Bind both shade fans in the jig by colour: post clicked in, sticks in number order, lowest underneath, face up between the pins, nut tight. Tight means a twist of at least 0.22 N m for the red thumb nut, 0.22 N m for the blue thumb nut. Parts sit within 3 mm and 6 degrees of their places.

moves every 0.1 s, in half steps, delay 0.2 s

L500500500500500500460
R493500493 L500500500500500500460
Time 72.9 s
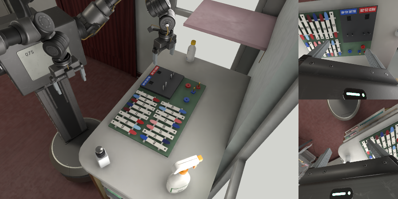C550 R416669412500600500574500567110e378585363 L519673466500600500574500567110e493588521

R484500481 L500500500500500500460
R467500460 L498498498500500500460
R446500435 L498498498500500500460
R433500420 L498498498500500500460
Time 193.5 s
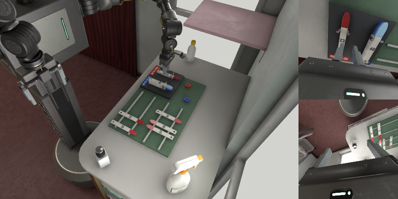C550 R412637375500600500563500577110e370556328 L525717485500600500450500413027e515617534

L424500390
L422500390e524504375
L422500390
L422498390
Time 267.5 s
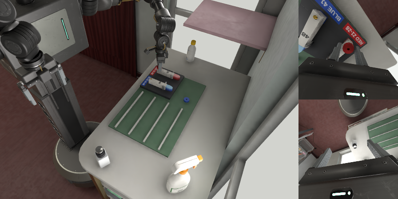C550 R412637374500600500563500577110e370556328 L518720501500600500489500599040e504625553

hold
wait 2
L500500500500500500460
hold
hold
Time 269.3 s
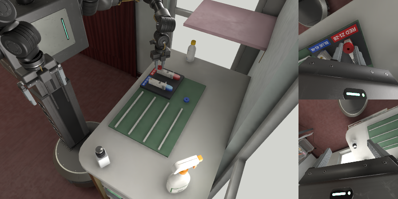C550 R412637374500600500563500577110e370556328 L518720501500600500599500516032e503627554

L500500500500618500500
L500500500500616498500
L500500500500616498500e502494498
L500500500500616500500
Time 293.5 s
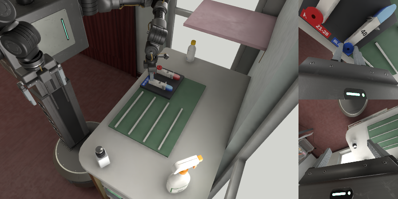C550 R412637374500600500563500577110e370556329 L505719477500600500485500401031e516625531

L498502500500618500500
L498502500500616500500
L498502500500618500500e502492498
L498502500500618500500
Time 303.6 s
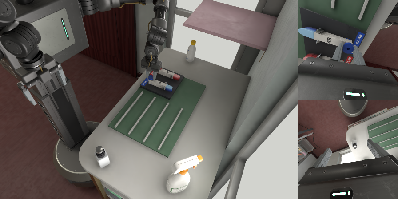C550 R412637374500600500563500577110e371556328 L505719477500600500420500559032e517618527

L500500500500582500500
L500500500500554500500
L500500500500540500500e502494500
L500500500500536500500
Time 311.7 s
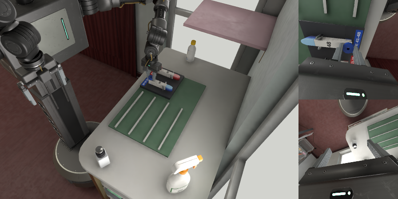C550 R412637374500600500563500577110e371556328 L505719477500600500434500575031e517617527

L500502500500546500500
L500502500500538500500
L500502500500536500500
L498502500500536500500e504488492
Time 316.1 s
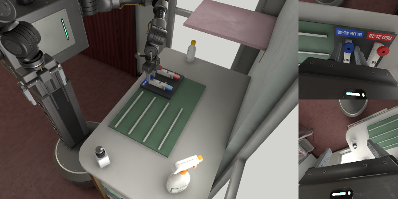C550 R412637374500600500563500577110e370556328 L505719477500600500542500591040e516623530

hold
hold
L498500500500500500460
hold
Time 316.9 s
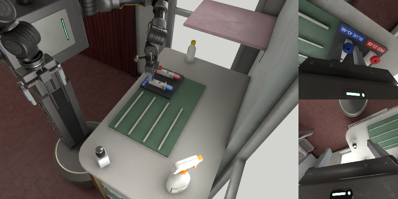C550 R412637374500600500563500577110e370556328 L504719478500600500526500597032e516623530

L500500500500598500500e500496498
L500500498500614500500
L500500498502616500500
L500500498502616500500e504494496
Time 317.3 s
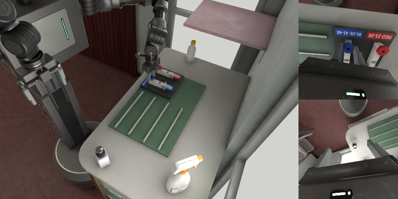C550 R412637374500600500563500577110e370556328 L504719478500600500576500565032e516622530

L500500498500616500500
L498500498500616500500
L498500498502618498500
L498500498500618498500e502494494
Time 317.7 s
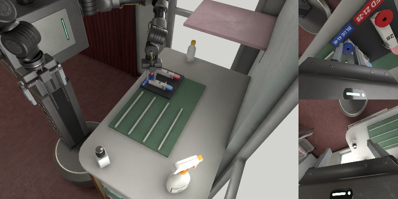C550 R412637374500600500563500577110e370556328 L505719478500600500599500485032e516622530

L498500498500616500500
L498500498500616498500
L498500498500616498500
L498500498500618498500e502494494
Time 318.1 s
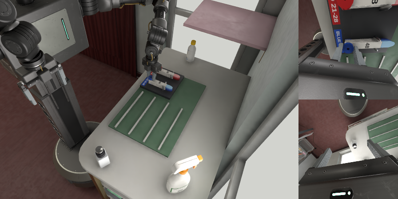C550 R412637374500600500563500577110e370556328 L505719478500600500553500415032e516621529

L496500498500618498500
L496500498500616498500
L496500500500616500500
L496500500500616500500
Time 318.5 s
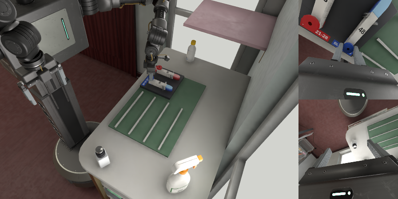C550 R413637374500600500563500577110e370556328 L505719477500600501470501405032e517620528

L496500500498616500500e500492502
L498500500500616500500
L498500500500616500500
L498500500500618500500
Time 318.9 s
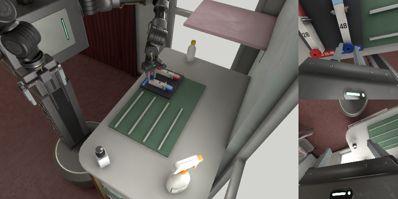C550 R412637374500600500563500577110e370556328 L505719477500600501408500461032e517619528

L498500500500616500500
L498500502500616500500e500496502
L498500502500616500500
L500500500500618500500e502490498
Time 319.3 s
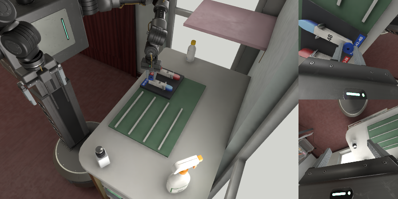C550 R412637374500600500563500577110e370556328 L505719477500600500410500544032e517619528

L500500500500606500500
L500500500500574500500
L500500500500544500500
L500500500500532500500
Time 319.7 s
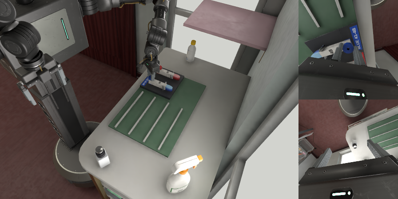C550 R412637374500600500563500577110e371556328 L504719477500600500463500593032e517618527

L500500500500528500500
L500500500500528500500
L500500500500528500500
L498500498500528500500e505482488
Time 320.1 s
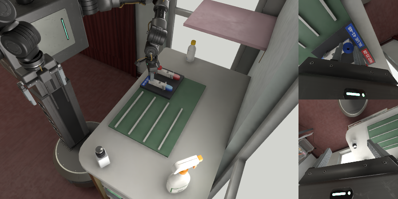C550 R412637374500600500563500577110e371556328 L504719477500600500485500599032e517618528

L500500500500524500500e511456469
L500500500500514500500
Le503484488
hold
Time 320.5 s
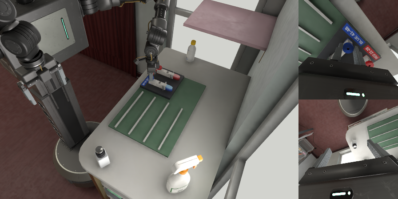C550 R412637374500600500563500577110e371555328 L504720477500600500501500600032e518613524

hold
L500500500500500500510
L500500500500500500508
hold
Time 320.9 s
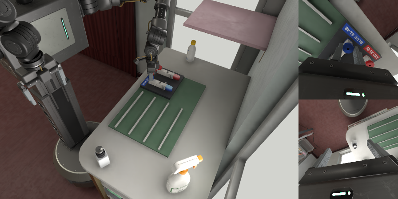C550 R412637374500600500563500577110e371556328 L504719477500600500501500600032e518612523

hold
L500500500500486500500e498508506
L500500500500444500500e495532522
L498500500500404500500
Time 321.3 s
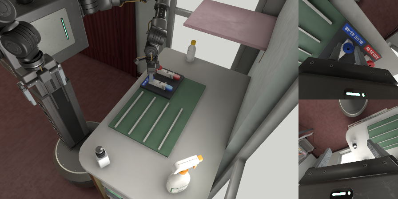C550 R412637374500600500563500577110e371556328 L505720477500600500498500600040e518613524

L498500502500388500500
L500500500500384500500
L500500498500382500500
L500500500500384500500e500502504
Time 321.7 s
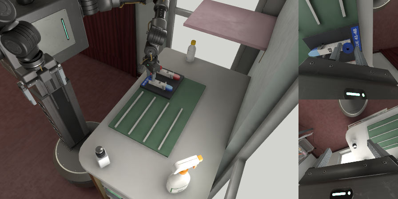C550 R412637374500600500563500577110e370556328 L504720477500600500428500570040e517617527

L500500500500384500500
L500500500498384500500
L500500500500384500500e500502500
L500500500500384500500
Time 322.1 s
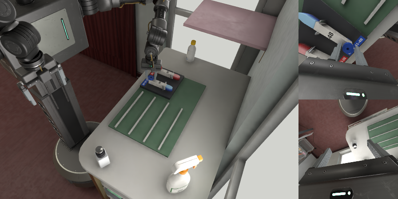C550 R412637374500600500563500577110e370556328 L504720477500600500400500491040e517618528

L500498498500384500500
L498500500500384500500e500502504
L498500500500382500500
L500500500500384500500
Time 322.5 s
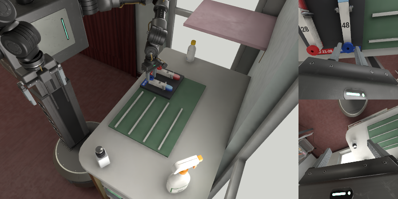C550 R412637374500600500563500577110e371556328 L504720477500600500442500419040e517619528

L500500502500384500500e500498498
L500500500500384500500
L500498498500384500500
L500500500500384500500
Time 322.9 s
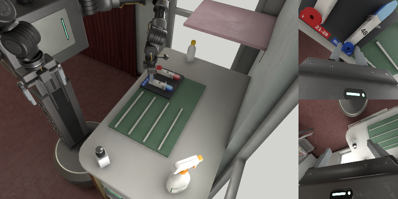C550 R412637374500600500563500577110e370556328 L504720477500600500524500403040e517619528

L500500500500386500500
L500500502500384500500e500500500
L500500500500384500500
L500500498500382500500
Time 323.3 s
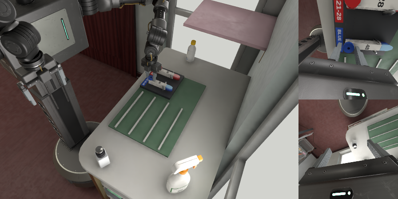C550 R412637374500600500563500577110e371556328 L504720477500600500589500455040e517620528

L500500500500384500500
L500498502500384500500e500498504
L498500500498384500500
L498500498498384500500
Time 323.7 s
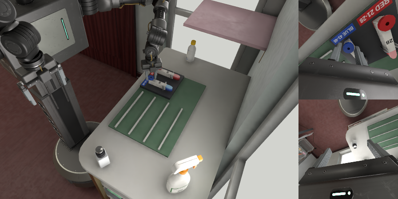C550 R412637374500600500563500577110e371556328 L504720477500600500592500539040e517621529

L500500500500384500500e500502498
L500500500500398500500
L500500500500442500500
hold
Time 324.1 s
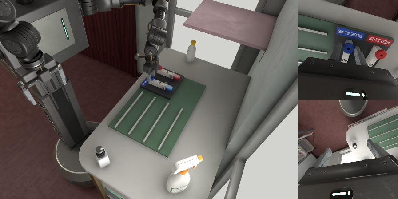C550 R412637374500600500563500577110e371555328 L504720477500600500534500594040e516621529

hold
L500498500500500500460
hold
hold
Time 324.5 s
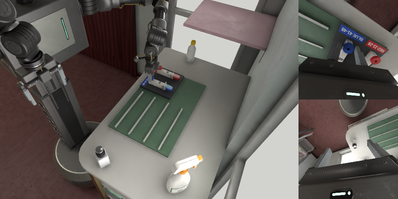C550 R412637374500600500563500577110e371556328 L504720477500600500526500597040e516622529

hold
L500500498500502500500
L500500498500534500500
L500500500500578500500
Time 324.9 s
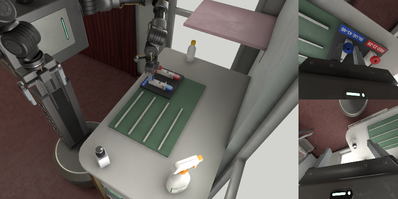C550 R412637374500600500563500577110e371556328 L504719477500600500526500596031e516621529

L500500498500606500500e502494500
L498500498500614500500
L498500498500614500500
L498500498500614500500e500498496
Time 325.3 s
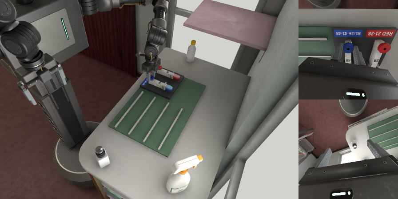C550 R412637374500600500563500577110e370556328 L504719478500600500581500558031e516621529

L498500498500616500500
L498500498500616500500
L498500498500614500500e502494496
L498500498500614500500
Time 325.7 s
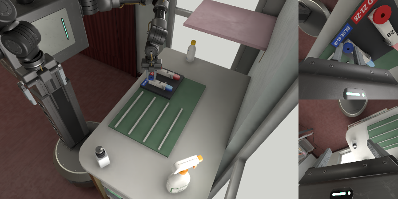C550 R412637374500600500563500577110e371556328 L505720478500600500597500477031e516621529

L496502498500614500500
L496502498500614498500
L496502498500614498500e502496494
L496502498500614500500
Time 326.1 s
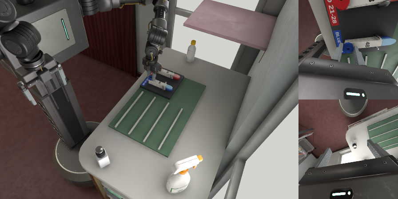C550 R413637374500600500563500577110e370556328 L505720478500600500547500412031e517620529

L496502498500614500500
L496502498500614500500
L496502500500614500500e502496498
L496502500500614500500
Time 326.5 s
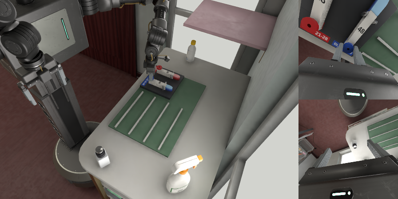C550 R412637374500600500563500577110e371556328 L505720477500600501466500406031e517619528

L496502500500614500500
L496502500500616500500e502496500
L496502500500614500500
L496502500500614500500
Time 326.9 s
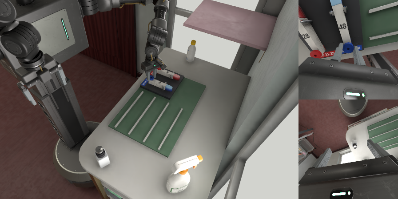C550 R412637374500600500563500577110e370556328 L505720477500600500407500464031e517618527

L498502500500614500500e502496500
L498502502500614500500
L498502502500616500500
L498502500500618500500
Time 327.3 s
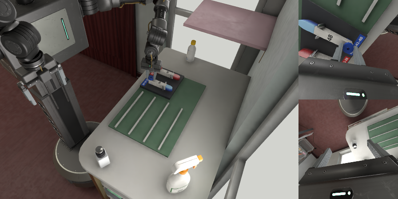C550 R412637374500600500563500577110e371556328 L505720477500600500410500544031e517618527

L498502500500618500500e502494496
L498502500500614500500
L500502500500584500500
L500502500500542500500
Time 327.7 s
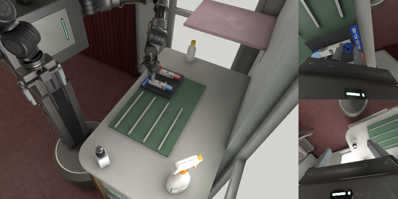C550 R412637374500600500563500577110e371556328 L504720477500600500472500596031e518617526

hold
hold
L500502500500504500510
L500502500500504500509
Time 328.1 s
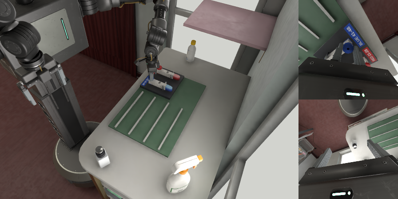C550 R412637374500600500563500577110e371556328 L504720477500600500488500599031e517617526

hold
hold
hold
hold
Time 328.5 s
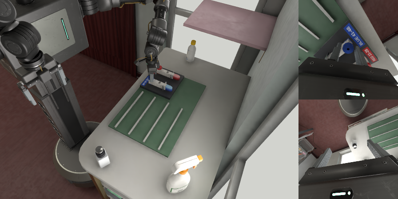C550 R412637374500600500563500577110e370556328 L504720477500600500490500599040e517617526

L498490500500498500510
L500480500500494500500
L500466500500488500500
L500458500500486500500
L500462500500488500500
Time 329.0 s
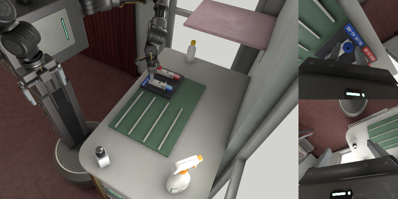C550 R412637374500600500563500577110e370556328 L504717477500600500487500599050e517615528

L498474500500492500500
L500488500
hold
L500500500
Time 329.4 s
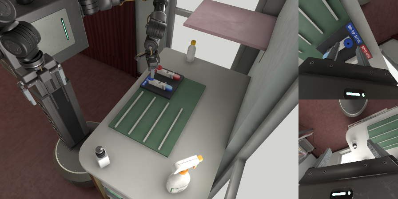C550 R412637374500600500563500577110e371556328 L504710477500600500479500598050e517612529

hold
hold
hold
hold
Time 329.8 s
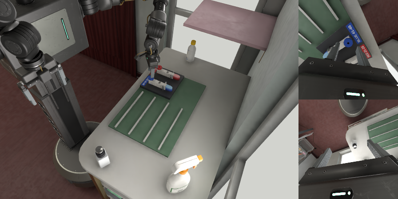C550 R412637374500600500563500577110e371556328 L504710477500600500479500598050e517612529

hold
hold
hold
hold
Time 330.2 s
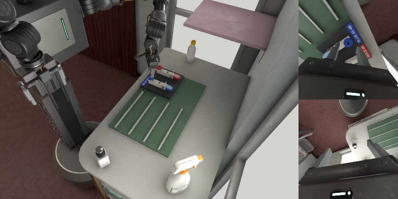C550 R412637374500600500563500577110e371556328 L504710477500600500479500598050e517612529

hold
hold
hold
hold
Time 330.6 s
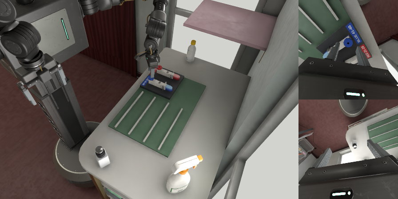C550 R412637374500600500563500577110e371556328 L504710477500600500479500598050e517612529

done
